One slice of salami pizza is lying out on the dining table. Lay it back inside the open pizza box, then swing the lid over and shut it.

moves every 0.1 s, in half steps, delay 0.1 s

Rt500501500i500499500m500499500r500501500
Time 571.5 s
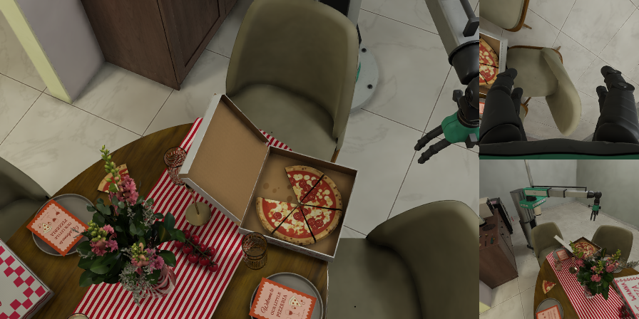C562 R616801411500600500600500508126t518426647i518574647m482574647r482426647e612739436

R491500506498506500500t500509500i500491500m500491500r500509500
R476500518496514499500t500512500i500488500m500488500r500512500
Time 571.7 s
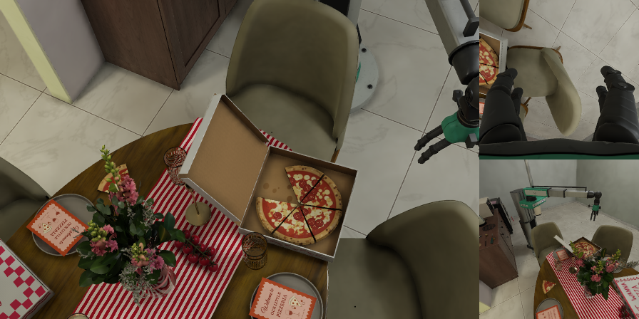C562 R615801411500600500600500506126t518429647i518571647m482571647r482429647e611739437

R457500532496524499500t500511500i500489500m500489500r500511500
R440500545495534497500t500508499i500490499m500490499r500510499
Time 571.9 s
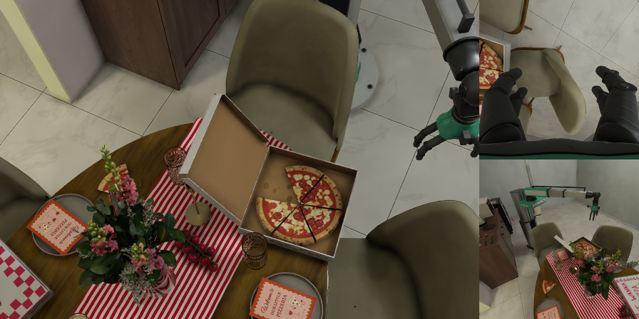C562 R610801415500600498600500497109t518438647i518562647m482562647r482438647e607739441

R423500556491544496500t500506500i500489500m500489500r500511500
R414498564489550496500t500505500i500489500m500489500r500511500
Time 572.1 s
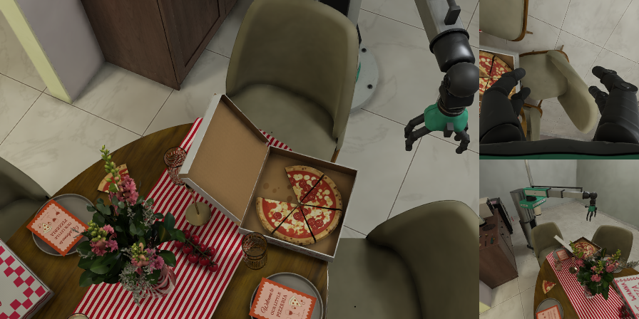C562 R602801420501600495598498481098t518442647i518556647m482556647r482444647e599739449

R411498568489554494500t500506500i500488500m500488500r500512500
R411498568491554494500t500507500i500489500m500489500r500511500
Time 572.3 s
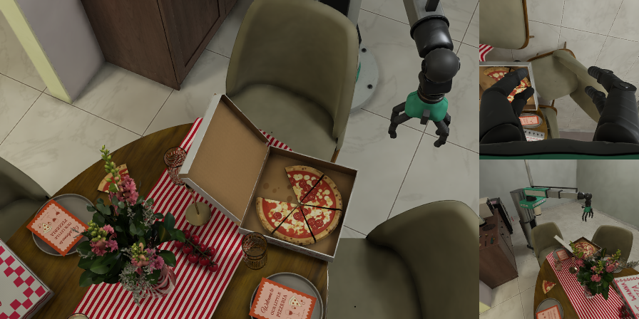C562 R592801428502599490592494461089t518445647i518550647m482550647r482450647e590739459

R411498566491554494500t500508500i500489500m500489500r500511500
R412496564489554494500t500508500i500488500m500488500r500512500
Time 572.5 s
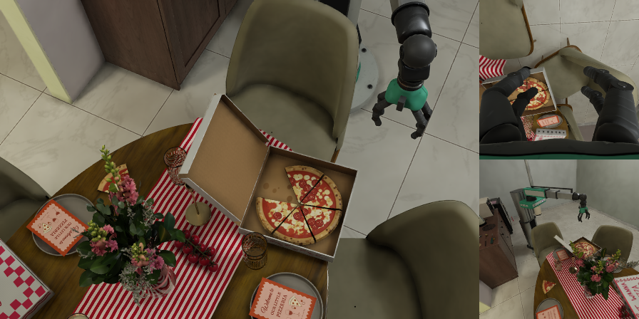C562 R585800433502599487585491448080t518448647i518545647m482545647r482455647e586739464

R412496562489554494500t500509500i500488500m500488500r500512500
R412496562491554492500t500509500i500488500m500488500r500512500
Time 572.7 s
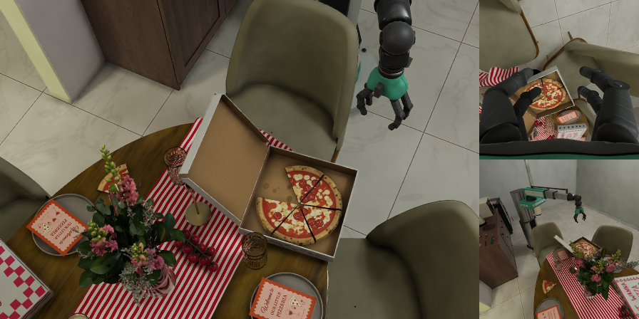C562 R572800442501598481568485428065t518455647i518536647m482536647r482464647e573739478

R410496559489554492500t500509500i500489500m500489500r500511500
R410496559489552492500t500512500i500495500m500495500r500505500
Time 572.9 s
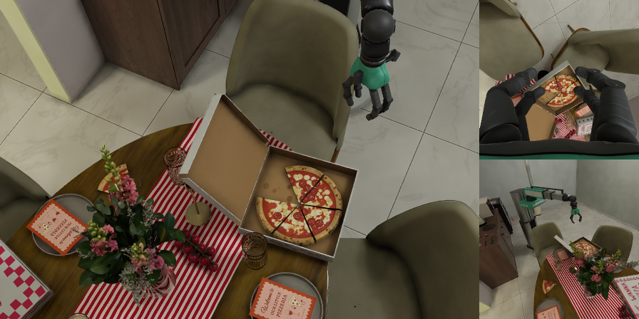C562 R562799448501597477551480416053t518460647i518530647m482530647r482470647e565739487

R410494559489552492500t500512500i500495500m500495500r500505500
R409494557489554492500i500499500m500499500r500501500
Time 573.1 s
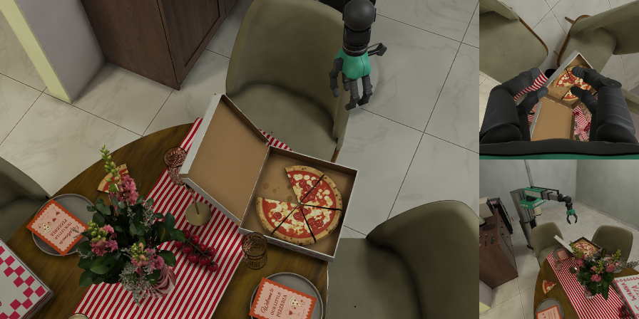C562 R555799453500597474538476410045t518466647i518527647m482527647r482473647e561739491

R407494557489554492500t500507498i500485496m500485496r500515496
R403494554490552490500t500504500i500499500m500499500r500501500
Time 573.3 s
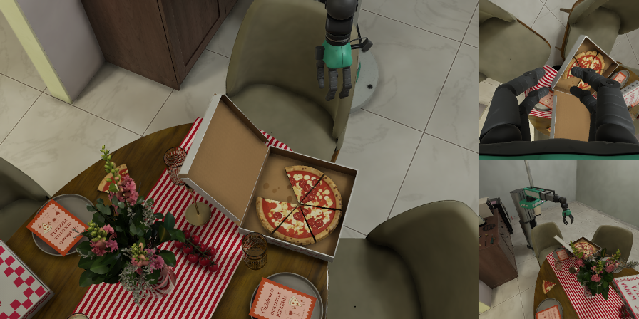C562 R542798461497595470512470405036t518472646i518524646m482524646r482476646e550739504

R399494553490552490500t500509498i500488497m500488497r500512497
R397494553489554492500t500501501i500506502m500506502r500494502
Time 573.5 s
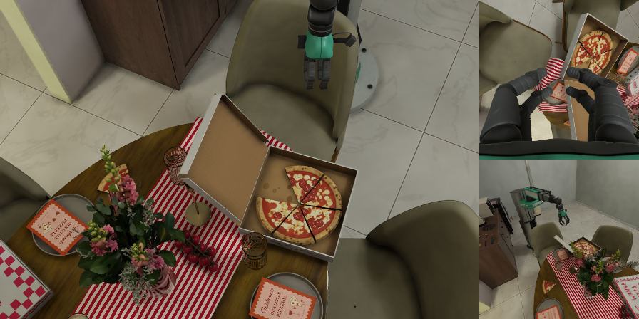C562 R530797467495594467492466406028t518476646i518520646m482520646r482480646e542739511

R395492552487552491500i500505501m500505501r500495501
R392492551487552491500
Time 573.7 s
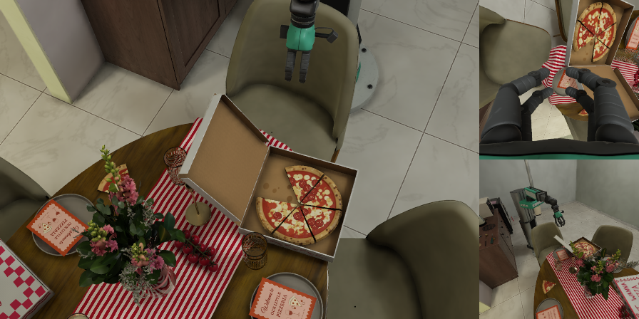C562 R519797472491593464472463412029t518476646i518522646m482522646r482478646e534739518

R386494546487552491500
R386494538487550491500
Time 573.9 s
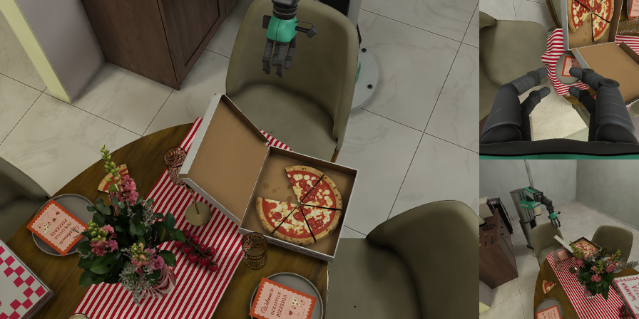C562 R506796477487591461453460421033t518475647i518525647m482525647r482475647e525740523

R386492528487550491500
R386490520486552491500
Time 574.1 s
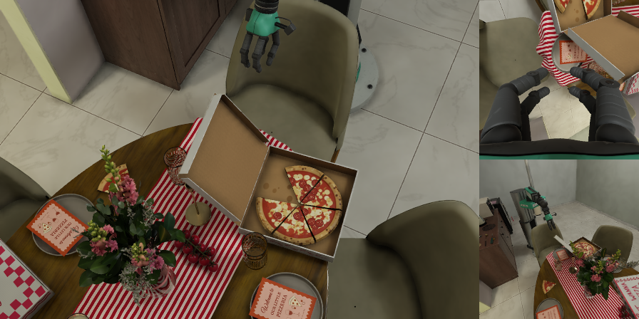C562 R493795481483590460438459433033t518475647i518525647m482525647r482475647e517740527

R386488507484552489500
R385488495482552488500
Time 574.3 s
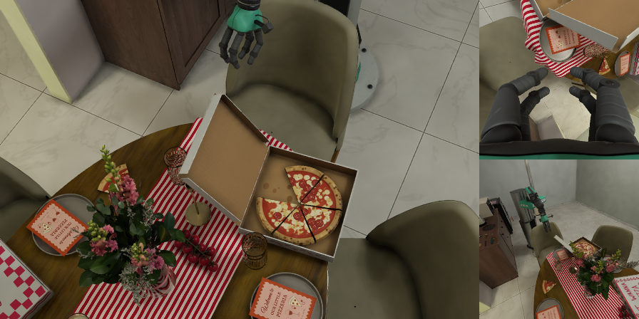C562 R480794482479588458424458450033t518475647i518525647m482525647r482475647e508739528

R385488485482550488500
R385490475480548490500
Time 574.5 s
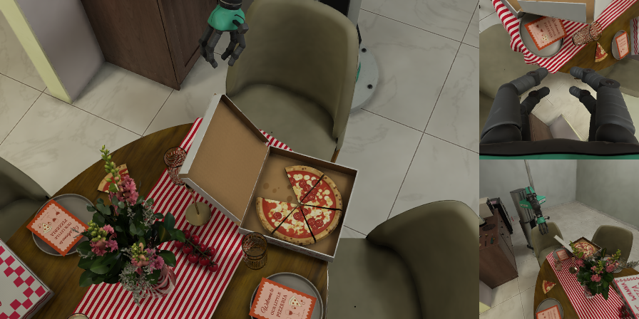C562 R467792480475586456414459469033t518475647i518525647m482525647r482475647e498739527

R387488465478546489500
R388486457478544487500
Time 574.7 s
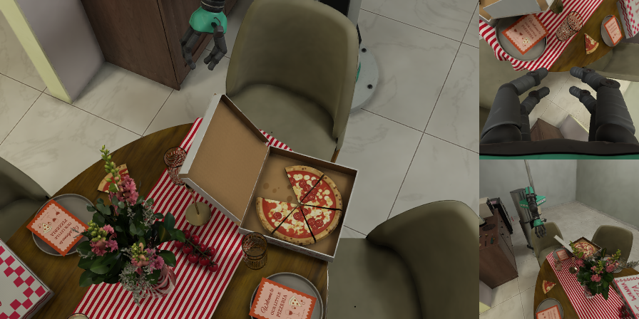C562 R455791476471584454408462488033t518475647i518525647m482525647r482475647e489740524

R390486449478542487500
R393486444478540487500
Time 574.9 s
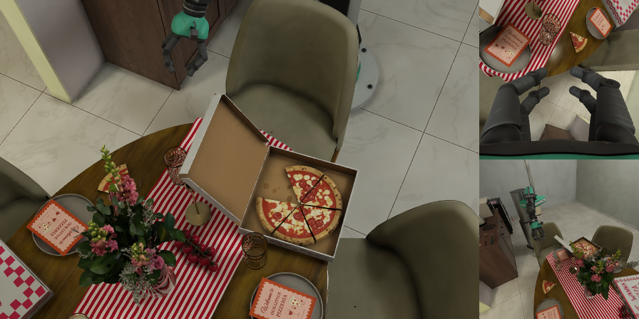C562 R442789470468582452406466506033t518475647i518525647m482525647r482475647e479739519

R398488438478538487500
R399486435478536487500
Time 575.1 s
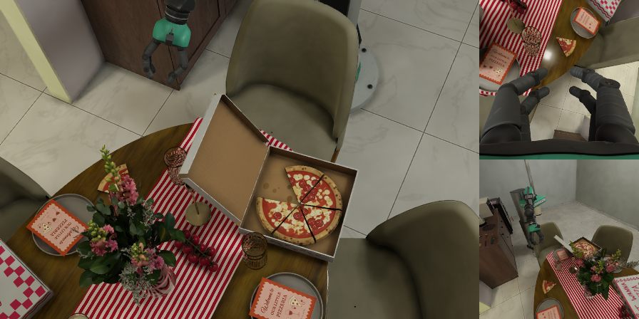C562 R431788464465579450406473522033t518475647i518525647m482525647r482475647e469739513

R402486431476534487500
R407486426476532487500
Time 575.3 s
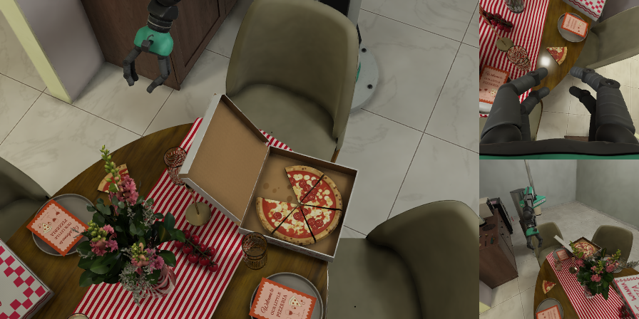C562 R420787456462577448409480537033t518475647i518525647m482525647r482475647e460739506

R410486422478530489500
R410486420478528489500
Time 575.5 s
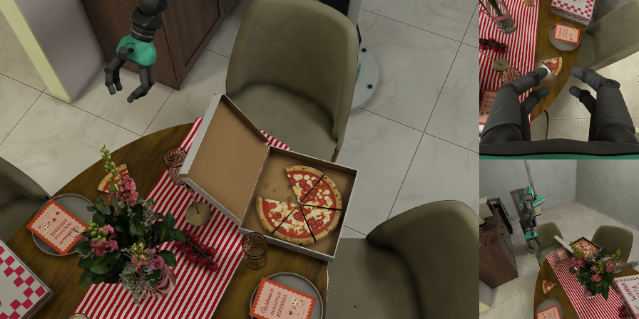C562 R409785447460574447413488549033t518475647i518525647m482525647r482475647e451739498

R418486422478526487500
R427488428480522490500
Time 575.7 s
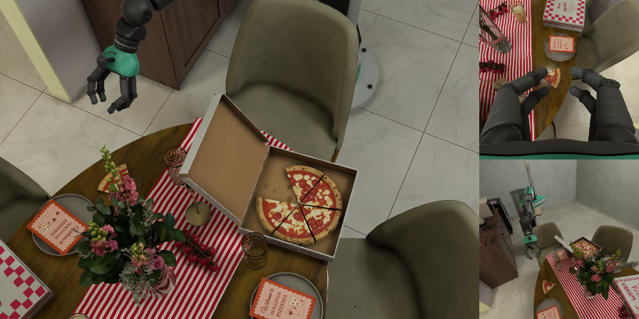C562 R400784438458572445418497558033t518475647i518525647m482525647r482475647e443739490

R444490442483518492500
R460492455487512493500
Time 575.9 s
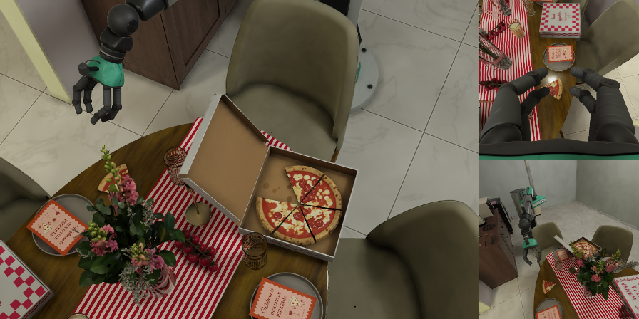C562 R393783431456570443423503563033t518475647i518525647m482525647r482475647e438740484

R477494473493506496500
hold
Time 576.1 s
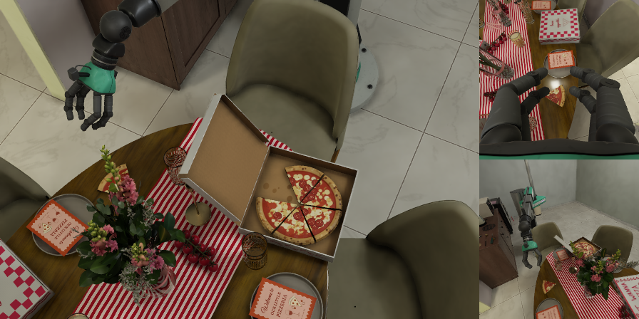C562 R390782428456569442425507565033t518475647i518525647m482525647r482475647e435740481

hold
hold
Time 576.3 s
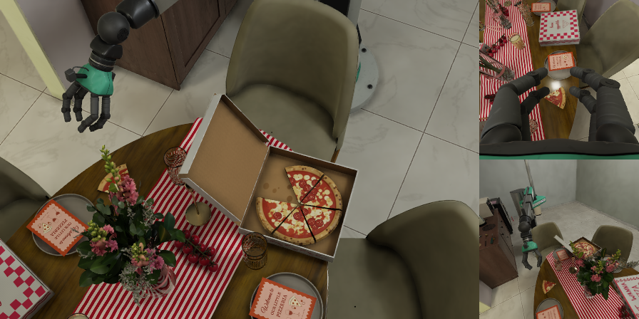C562 R390782428456569442425507565033t518475647i518525647m482525647r482475647e435740481

hold
R500502500
R500510500e500508498
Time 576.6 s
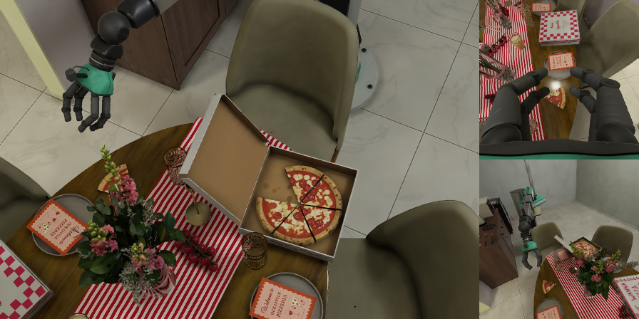C562 R390782428456569442425507565033t518475647i518525647m482525647r482475647e435740481

R500520500e500520498
R500530500e500530500
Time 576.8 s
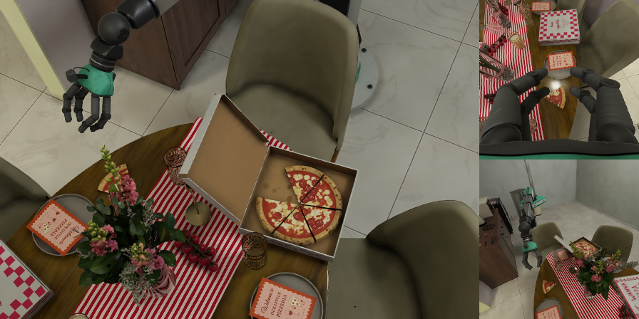C562 R390784428456569442425507565033t518475647i518525647m482525647r482475647e435742481

R500540500e498536498
R500548500e498542498
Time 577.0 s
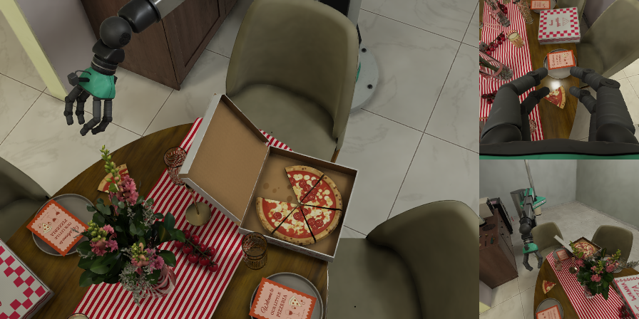C562 R390788428456569442425507565033t518475647i518525647m482525647r482475647e435746481

R500556500e497544495
R500556500e495544493
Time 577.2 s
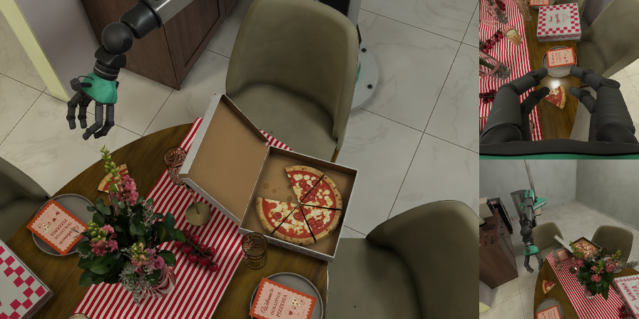C562 R390794428457569443425507565033t518475647i518525647m482525647r482475647e435751481

R500552500e499544496
R500552500e498544498
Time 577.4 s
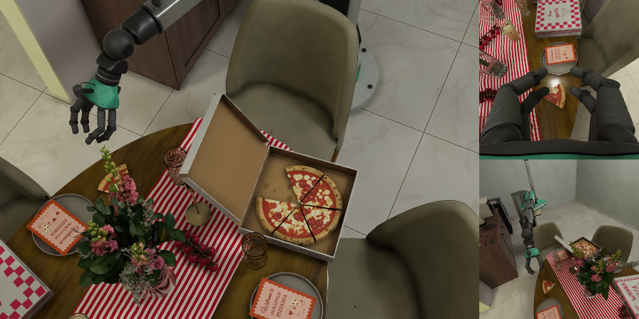C562 R390798428457570443425507565033t518475647i518525647m482525647r482475647e434754481

R500550500e498542498
R500550500e500542498
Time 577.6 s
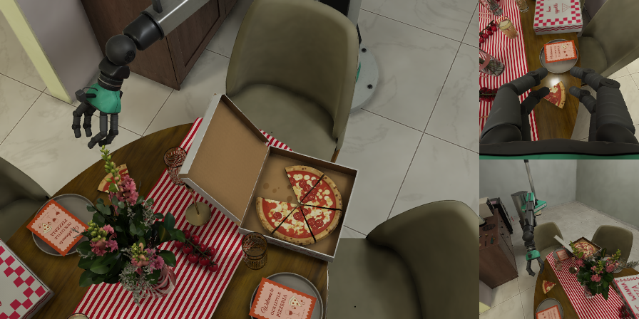C562 R390804428457570443425507565033t518475647i518525647m482525647r482475647e434761481

R500548500e500544500
R500552500e498544498
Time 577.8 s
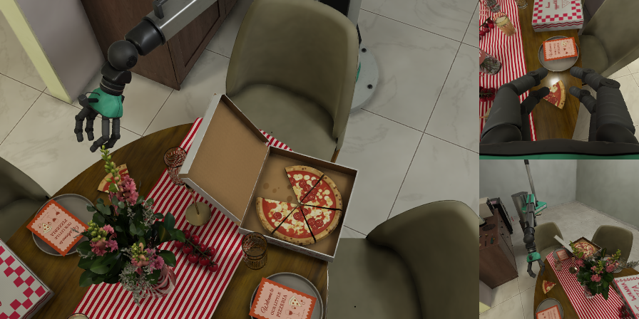C562 R390809428457570443425507565033t518475647i518525647m482525647r482475647e435766481

R500552500e498544498
R500550500e498542498
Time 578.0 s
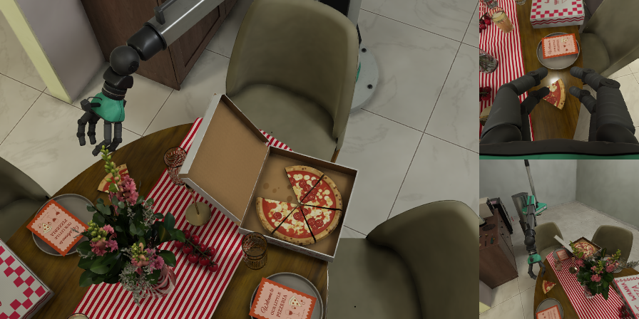C562 R390814428457570443425507565033t518475647i518525647m482525647r482475647e434771481

R500548500e500544500
R500550500e498542498
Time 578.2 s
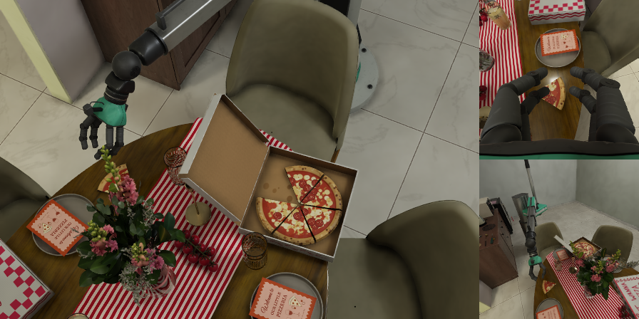C562 R390819428457570443425507565033t518475647i518525647m482525647r482475647e435776481

R500552500e498544498
R500550500e498542498
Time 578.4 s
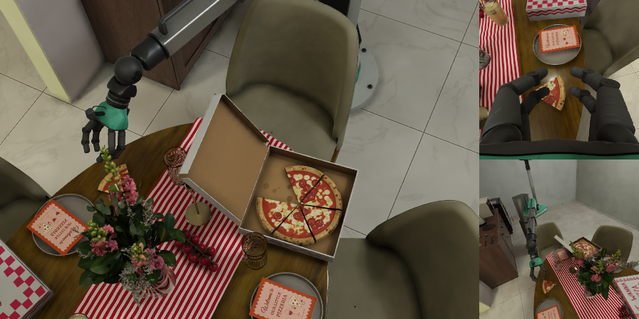C562 R390824428457570443425507565033t518475647i518525647m482525647r482475647e434781481

R500550500e500542500
R500550500e498544498
